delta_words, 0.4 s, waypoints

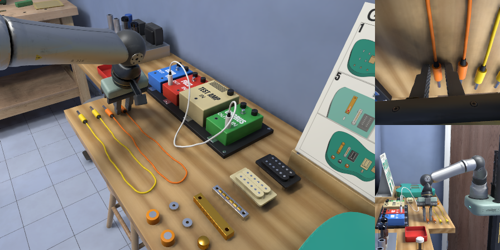R -181 443 666, -23 92 32, -80 0 -59, 22. Camera 458, 0 60 80, 100 0 0

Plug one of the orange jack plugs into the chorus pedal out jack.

R left 1 down 1 away 1 close 22
